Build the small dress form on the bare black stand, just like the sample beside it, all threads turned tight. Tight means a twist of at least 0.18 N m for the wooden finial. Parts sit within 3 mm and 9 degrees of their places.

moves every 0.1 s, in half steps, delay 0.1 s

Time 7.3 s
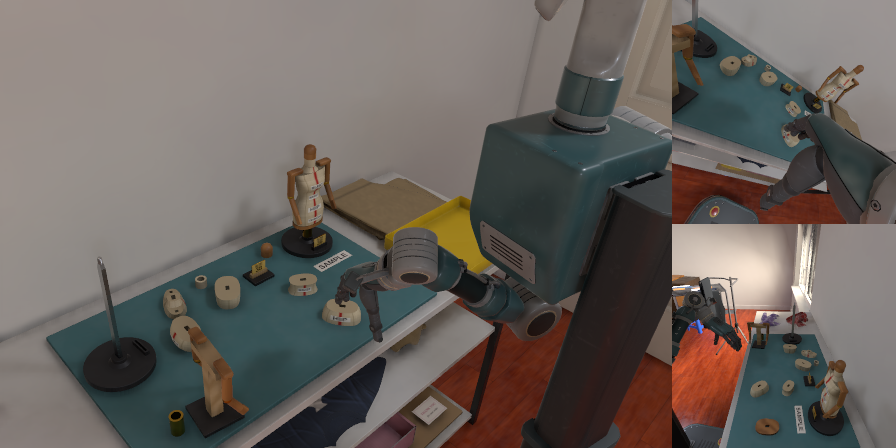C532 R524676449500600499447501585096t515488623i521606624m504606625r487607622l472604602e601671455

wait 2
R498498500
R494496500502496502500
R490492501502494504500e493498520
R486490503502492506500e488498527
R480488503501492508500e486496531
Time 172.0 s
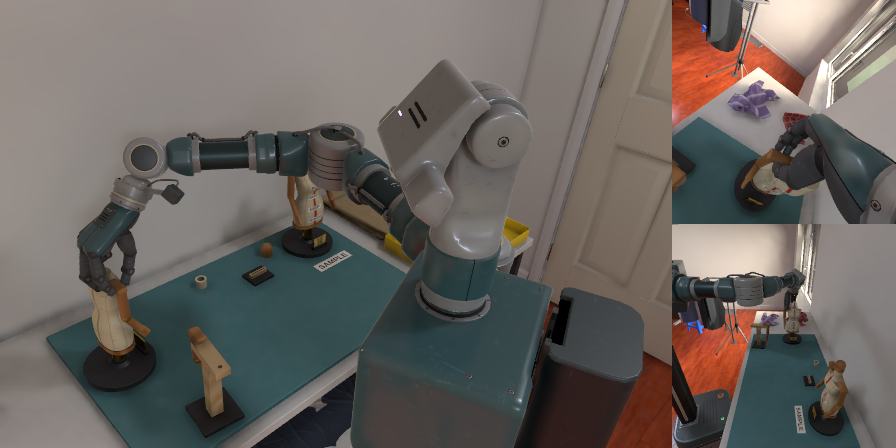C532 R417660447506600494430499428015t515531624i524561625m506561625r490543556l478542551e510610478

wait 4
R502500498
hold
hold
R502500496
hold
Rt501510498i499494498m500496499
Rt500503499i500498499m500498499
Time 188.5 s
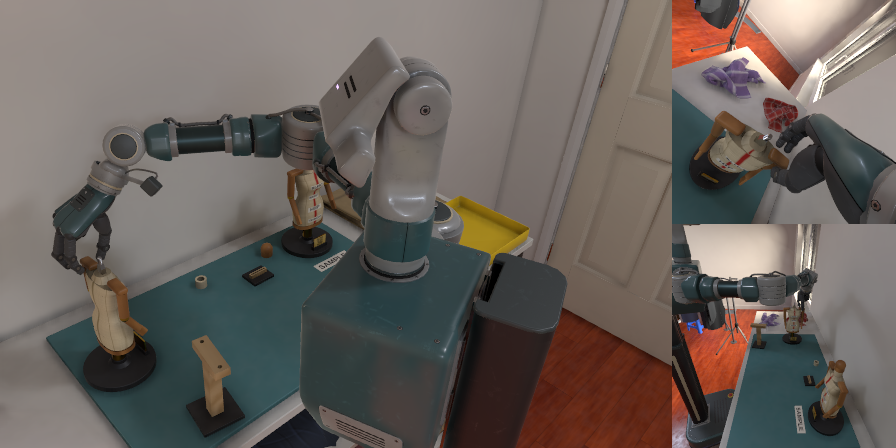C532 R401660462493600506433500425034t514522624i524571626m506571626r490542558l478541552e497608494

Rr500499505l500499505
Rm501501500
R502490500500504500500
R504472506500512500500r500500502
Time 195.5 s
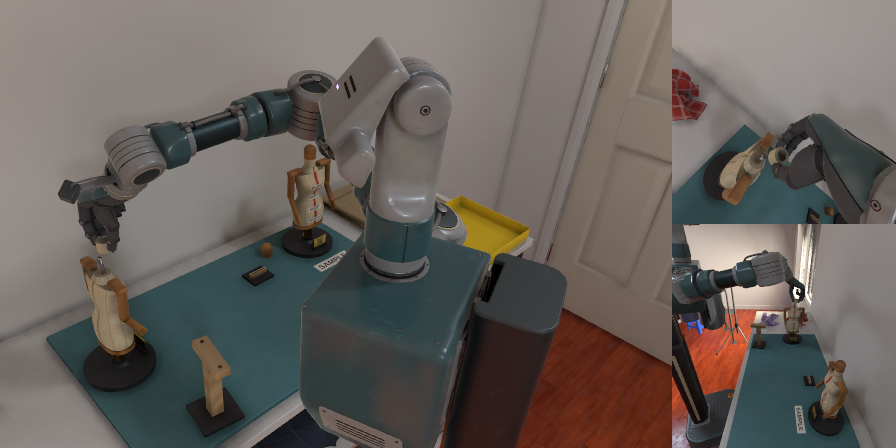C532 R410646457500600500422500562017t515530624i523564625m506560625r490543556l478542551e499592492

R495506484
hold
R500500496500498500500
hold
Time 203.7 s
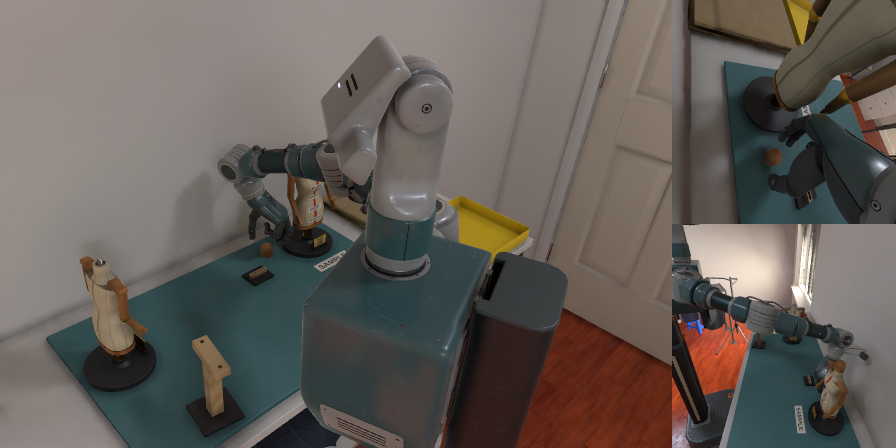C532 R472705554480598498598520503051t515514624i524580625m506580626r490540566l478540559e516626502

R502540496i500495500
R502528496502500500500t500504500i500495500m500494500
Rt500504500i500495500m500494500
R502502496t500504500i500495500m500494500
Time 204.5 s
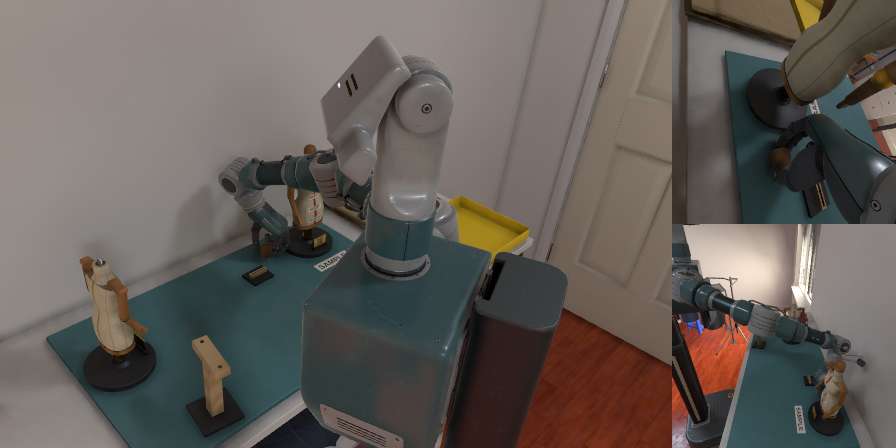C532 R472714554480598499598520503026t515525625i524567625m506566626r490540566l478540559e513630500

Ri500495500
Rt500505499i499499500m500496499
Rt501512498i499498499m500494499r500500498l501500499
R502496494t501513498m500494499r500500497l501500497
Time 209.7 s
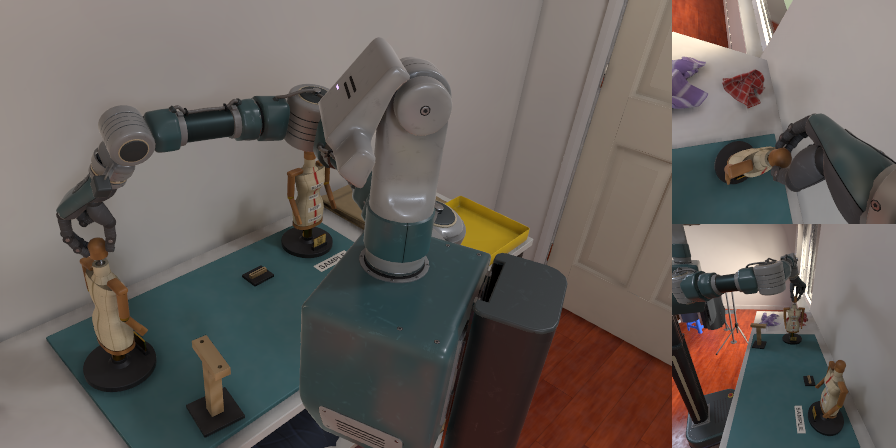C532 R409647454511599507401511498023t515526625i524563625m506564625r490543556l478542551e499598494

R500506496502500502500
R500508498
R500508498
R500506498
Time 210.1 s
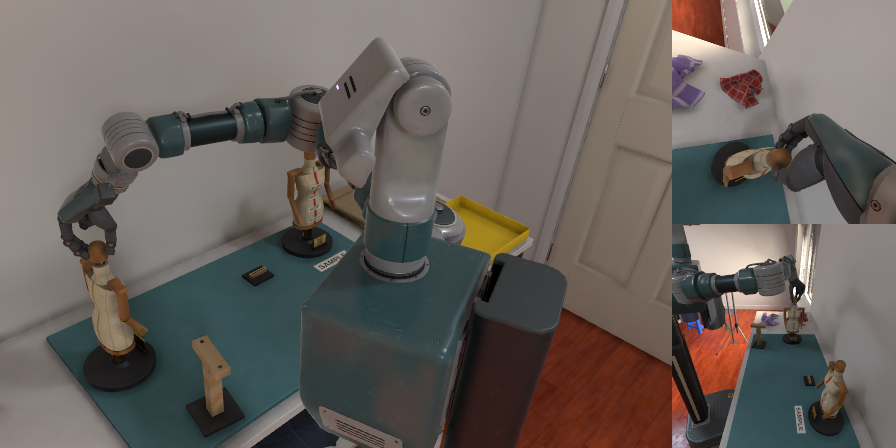C532 R409648454510599508401510498023t515526625i524563625m506564625r490543556l478542551e499599494

R500504496
R502504496
hold
R500502498e502494500
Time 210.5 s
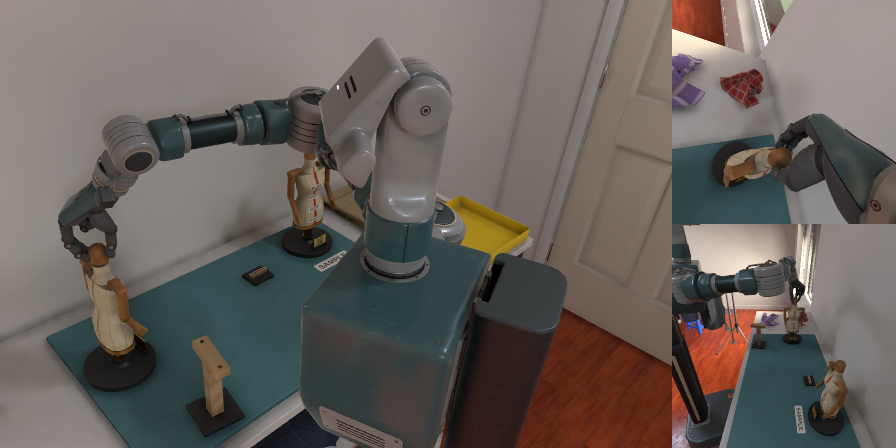C532 R409649454510599508401510498022t515526625i524563625m506564625r490543556l478542551e499600494

Re502494500
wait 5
Rt502515496i499496499
hold
R502498496500504500500
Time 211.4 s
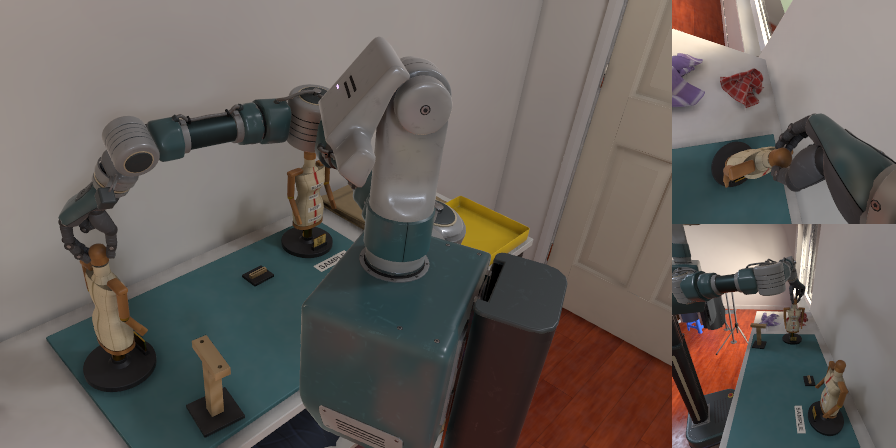C532 R409650454510599508401510498022t515526625i524563625m506564625r490543556l478542551e499599494

R500498498500522500500t502514497
R500498498500544500500
R500498498502574500500t501513497i499497499
R500500500502600500500e454474463
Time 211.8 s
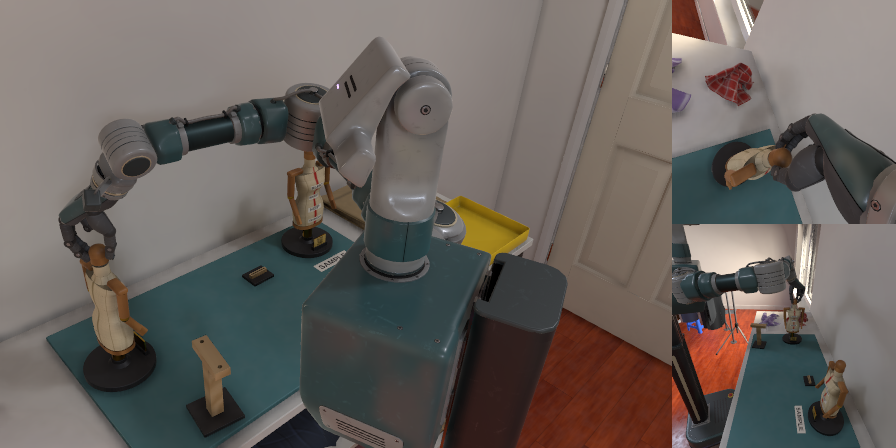C532 R409650454513599504405511528022t515526625i524563625m506564625r490543556l478542551e496597491

R500500500500612500500t501512497m500491496
R502498502500616500500
R502500502500616498500e438494442
R504500502502616498500e440494438
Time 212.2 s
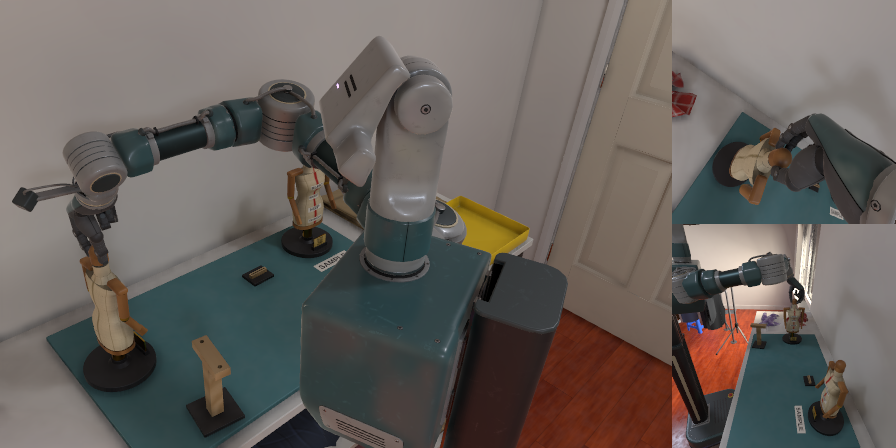C532 R409650455512599493456512589023t515526625i524563625m507563625r490543556l478542551e484593481

R506500500502616498500e446472430
R506500500500616498500e453458425
R506498498500616500500e458478433
R506498498502616500500e460502441
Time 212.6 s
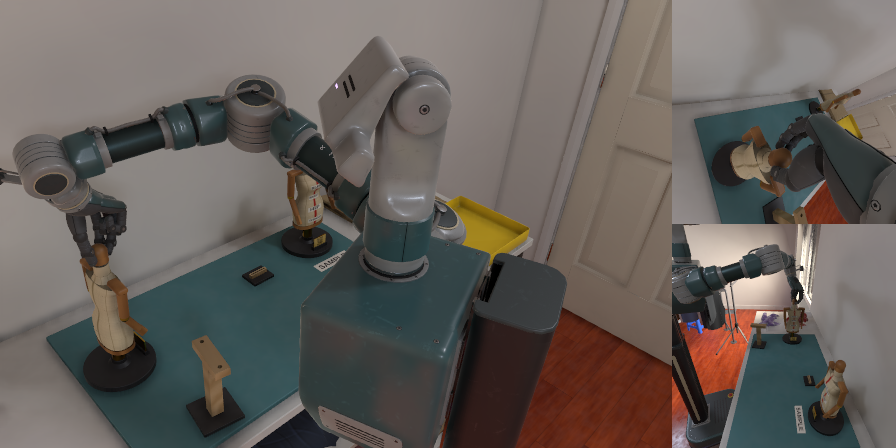C532 R409650455506599486527512596023t515526625i524563625m507563625r490543556l478542551e476588470

R506498498500614500500e465514454
R506498496500610500500e472514462
R506498496500588500500
R504498496500562500500
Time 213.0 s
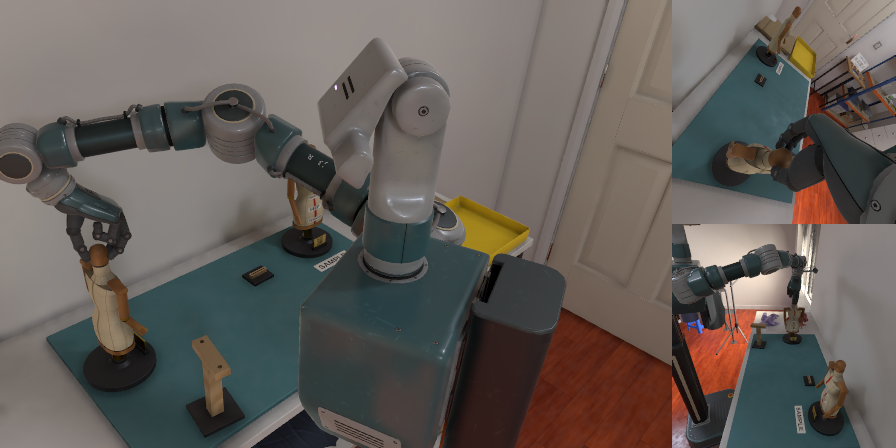C532 R409650455494599487591511541023t515526625i524563625m507563625r490543556l478542551e469590460

R504498496500534500500
hold
hold
hold
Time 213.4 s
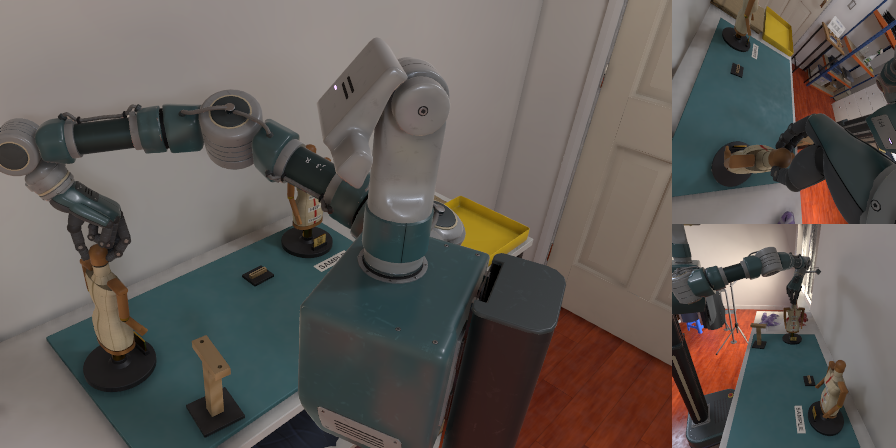C532 R409650455493599488596510527023t515526625i524563625m507563625r490543556l478542551e469591460

R502498498
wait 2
Rt501506499i500499500m499496499
Rt499500500i500499500m500499500
Rt500499500i500501500m500501500
Rt500499500i500502500m501502500
Rt500498500i500503500m500502500
Rt500498500i500503500m500503500
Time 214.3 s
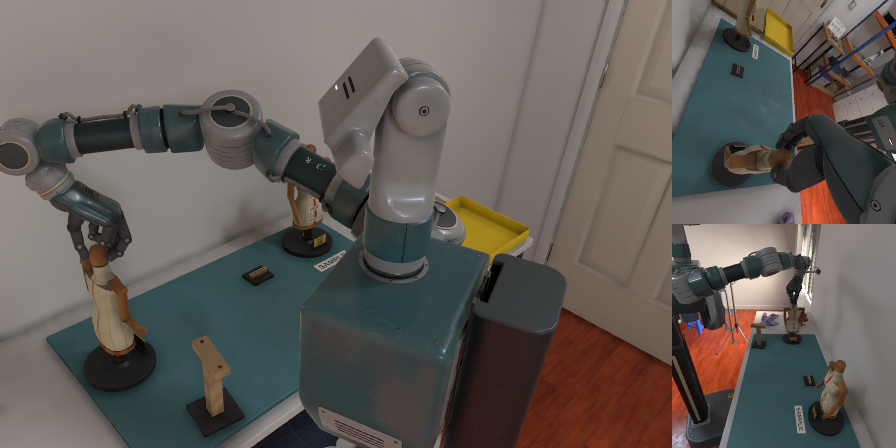C532 R409650455493599488596510527027t515523625i524565625m507565625r490543556l478542551e469591460

Rt501493499i500508500m500509499r500498503l501498502
Rt501496500m500508500r500499503l501498503
Ri500506500r500498507l500498505
Rl500499504
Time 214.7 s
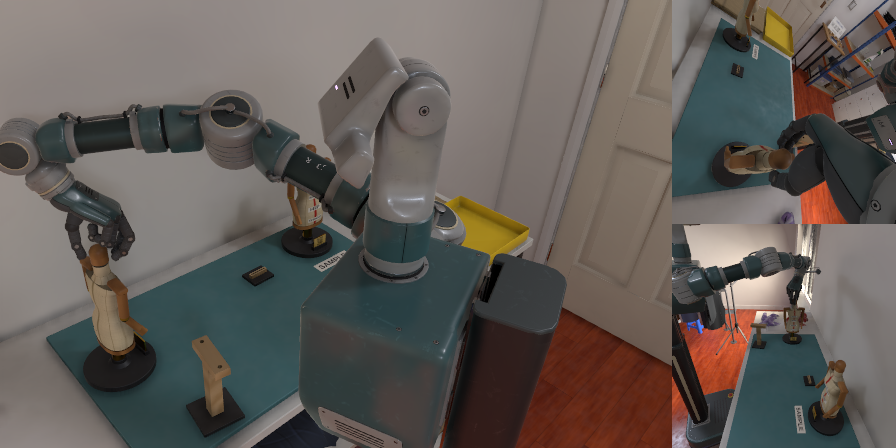C532 R409650455493599488596510527040t515518625i524572625m507573625r490542559l479540554e469591460

R502498496502488506500t500501500r500500504
R500496494507466520500r500500502l501500502e525464522
R500492494506436524500r500500502
R502494496503408514500l500500502
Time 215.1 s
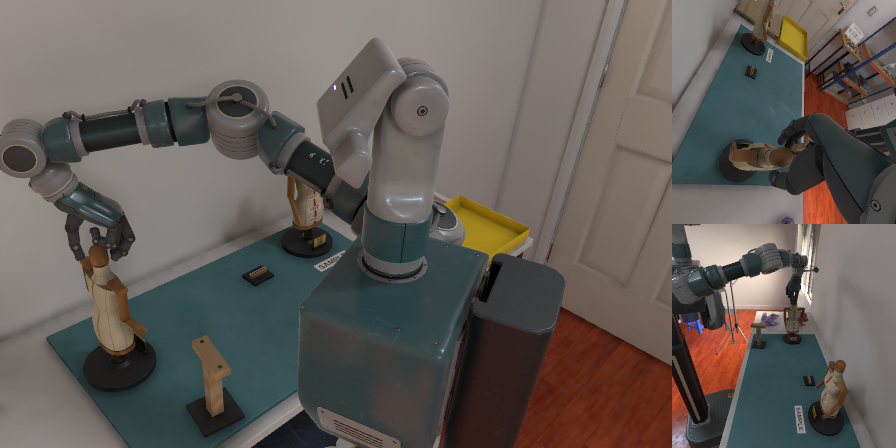C532 R409649455485598488584519550040t515519625i524574625m507574625r490541564l479539558e474585464

R498498498500390504500l500500502e528476526
R496500498500382500500r500499501
R498498498500382500500
R500498496500382500500e541490543
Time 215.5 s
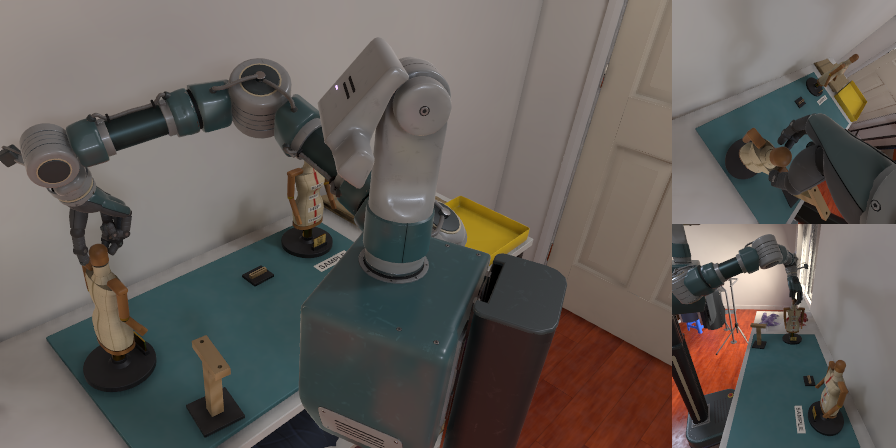C532 R409649454494598479530521593040t515519625i524574625m507574625r490540566l479539560e479581469

R500498496500382500500
R500498494502382500500
R500500494502382500500e547514551
R500500496500382500500
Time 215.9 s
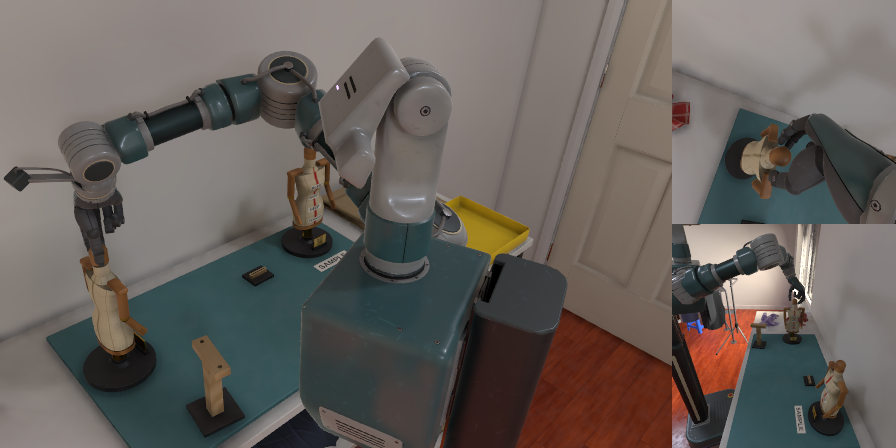C532 R409649454513598483440521577040t515519625i524574625m507574625r490540566l479539560e491581482

R500498496500382500500e539530545
R502500496500384500500
R502500494500388500500
R502500494500390500500
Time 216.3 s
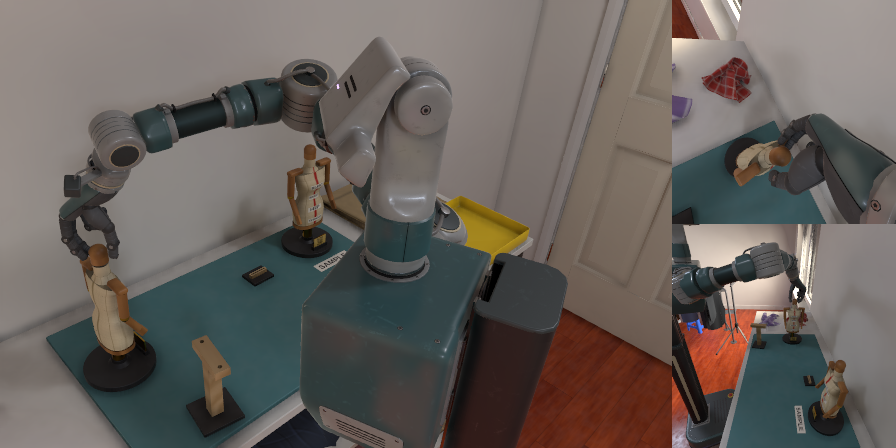C532 R409649454521598498402521507040t515519625i524574625m507574625r490540566l479539560e498589490

R500500494500392500500
R502500496500392500500
R504500496500390500500
R504500496500386500500
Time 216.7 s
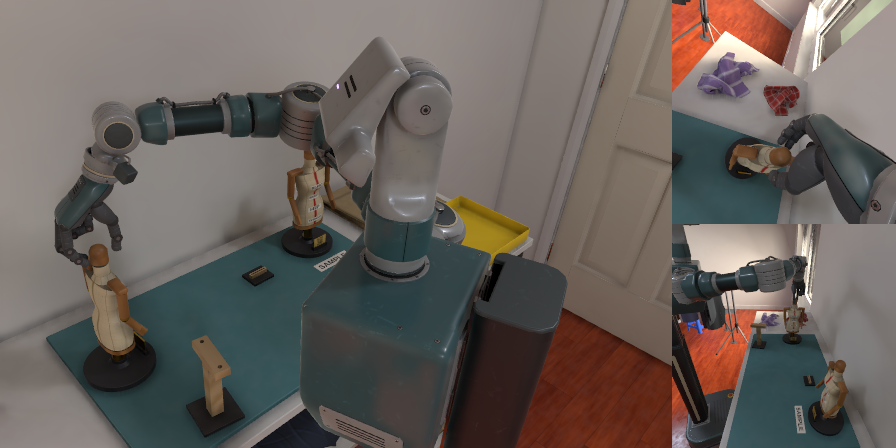C532 R409649454517598511420520444040t515519625i524574625m507574625r490540566l479539560e497597492

R504500496500382500500e452530471
R502500496500380500500
R502498498500382500500
R504500498500382500500e437504444
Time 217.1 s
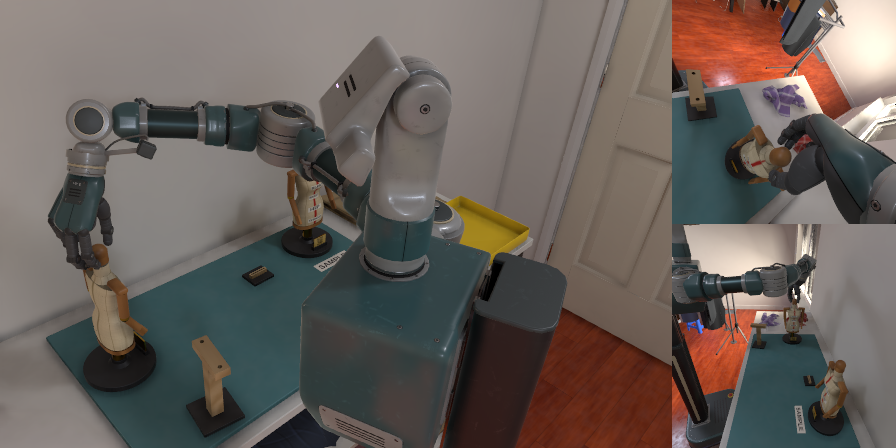C532 R409649455500598519499519402040t515519625i524574625m507574625r490540566l479539560e484605484

R504498498500386500500
R502496498502406500500
R502498498502430500500
R502500500502462500500
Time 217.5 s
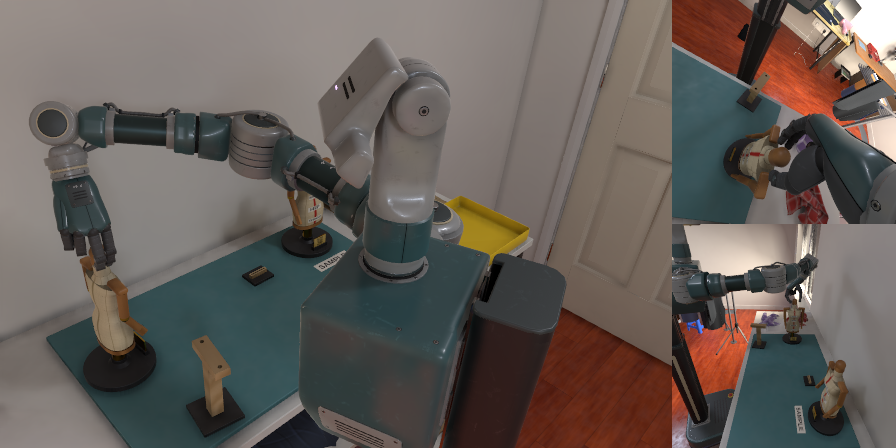C532 R409649455488598515557519420040t515519625i524574625m507574625r490540566l479539560e477604476

hold
hold
R502498496
hold
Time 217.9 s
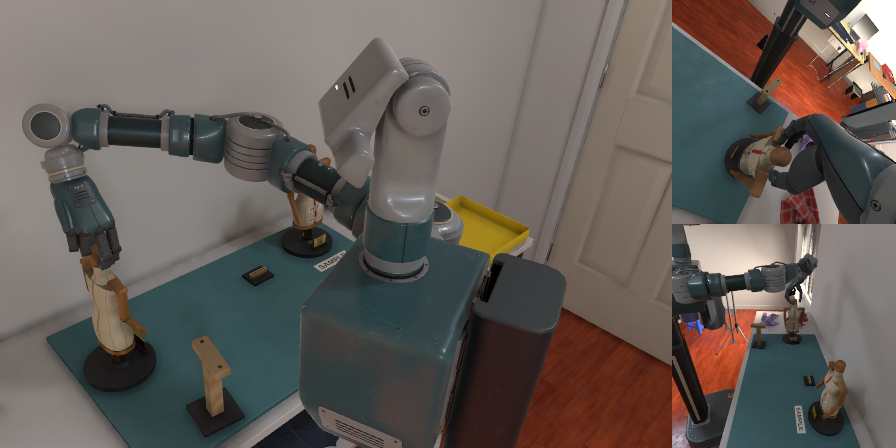C532 R409649455487598514566519427040t515519625i524574625m507574625r490540566l479539560e475604474

hold
hold
Rt500506500i500496501m500495500
hold
Rt500506500i500495500m500495500
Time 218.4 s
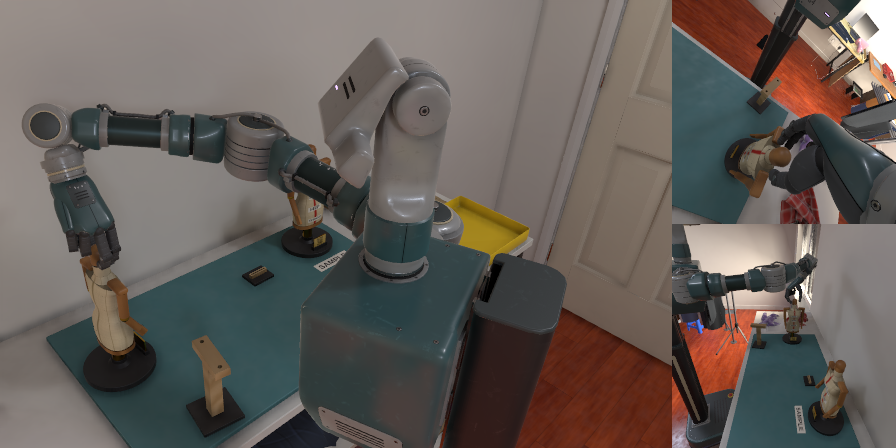C532 R409649455487598514566519427033t515523625i524571626m507571625r490540566l479539560e475604474

Rt500505500i500493500m500495500
Rt499505500i500493500m500495500
Rt499505500i500497500m499500500
Rt500504499i499498499m499498499
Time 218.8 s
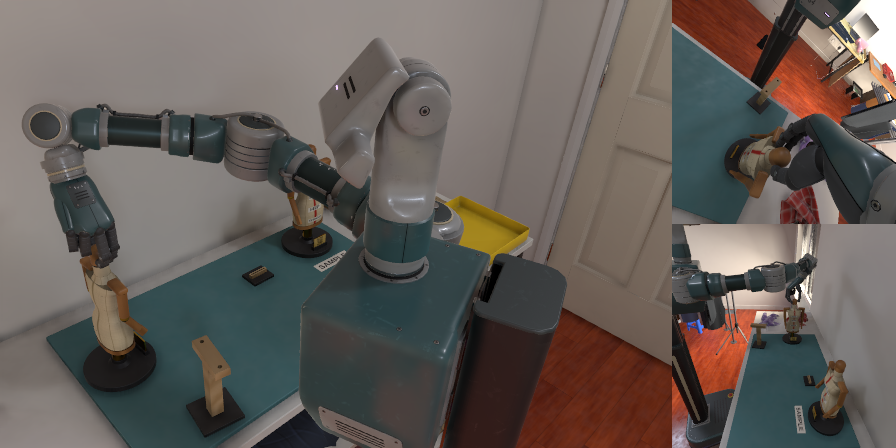C532 R409649455487598514566519427027t515526625i524567626m507568626r490540566l479539560e475604474

Rt501509497i499496498m500496498r500501498l500500498
Rm500494498r500500497l501500497
Rt501507498m500495498r500500497
R500498496500512500500r500500497l501501497
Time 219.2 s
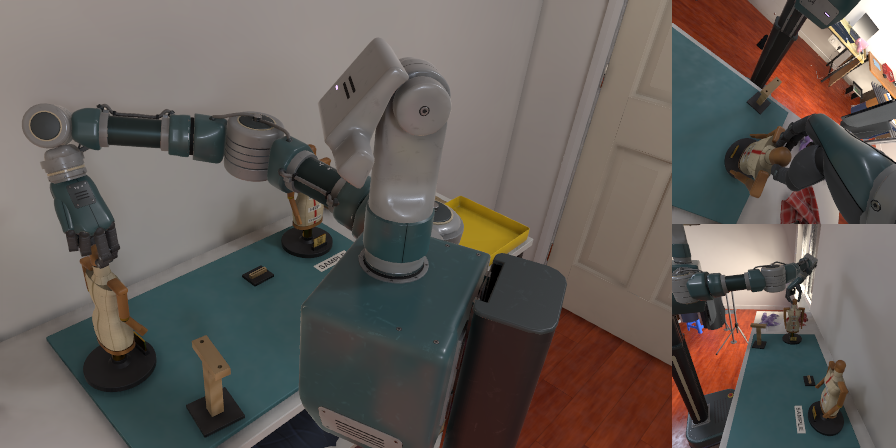C532 R409649455487598514566519427025t515527624i524567625m506568625r490540563l479539557e475604474

R500498496500534500500r500500497e509498511
R500498496502564500500m500496499r500500497l500500498
R500498496502594500500r500500497l500500498
R498498496500610502500e549500551
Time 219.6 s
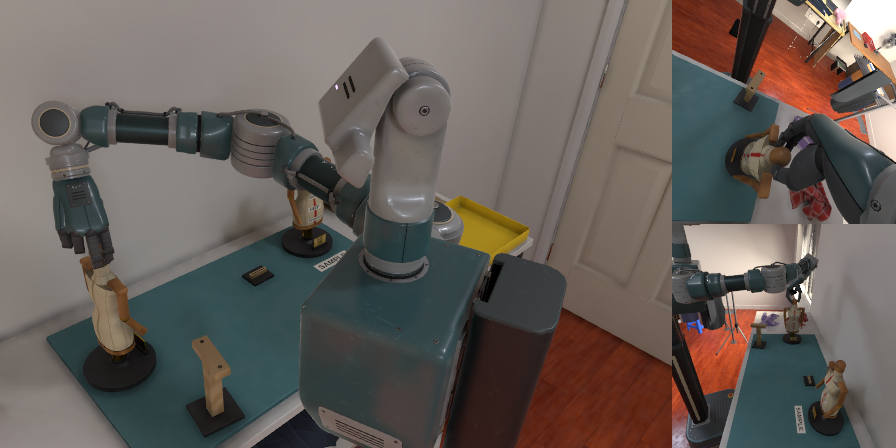C532 R409649455495598519529520406025t515527624i524567625m506568625r490540560l479540554e480605479

R498498496500616502500t501508498i499495499r500501497l500501498
R498498498500618502500t501509498m500495499l500501498e559486548
R498498498500618500500t501511497i498494498m500494498
R500498498500616500500r499501499l500501499
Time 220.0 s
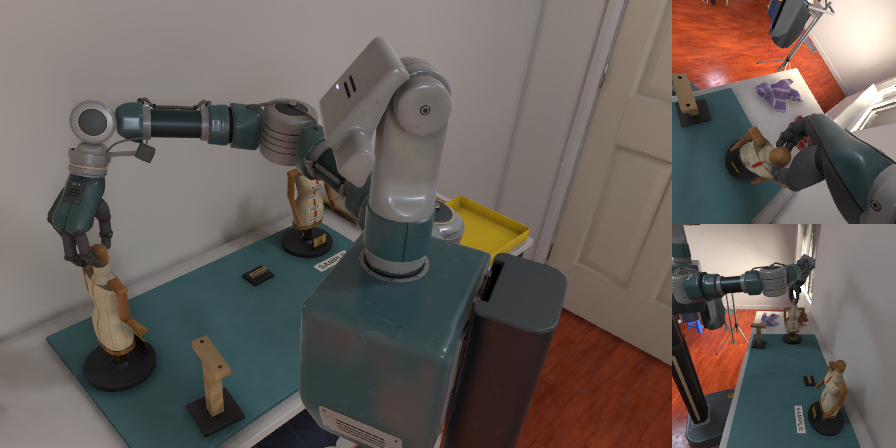C532 R409649455509598518459520411025t515528624i524567625m506568625r490541557l479541552e489603487

R500500498500612500500l500501499e537464518
R500498498502610502500t501507498i499495499m500496498r499501499
R500498498502608500500t501509498m500495498r500501499
R500498498500608500500t501510498i499494499r500502499e503456488
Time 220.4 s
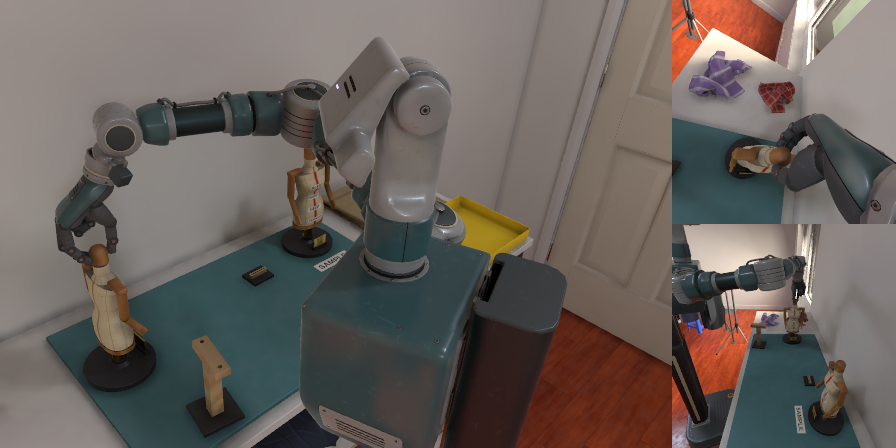C532 R409649454520598504405521477025t515528624i524567625m506568625r490542556l478542551e498594492

R500498500500610500500t502510498
R502498498500612500500m500494499
R502498498500616500500e468464464
R502500498500618500500
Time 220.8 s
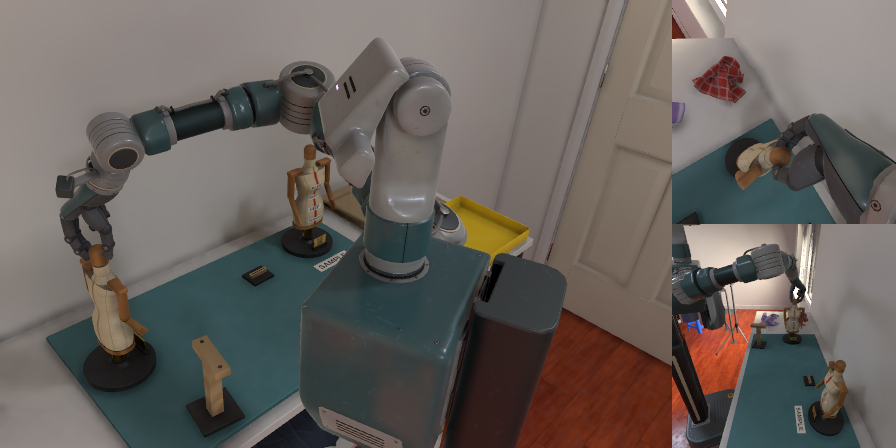C532 R409649454518598488418521553025t515528624i524567625m506568625r490543556l478542551e494585486

R502500498500618500500e451476449
R504500498500618500500
R504498498500618498500e447494447
R504500498500618498500
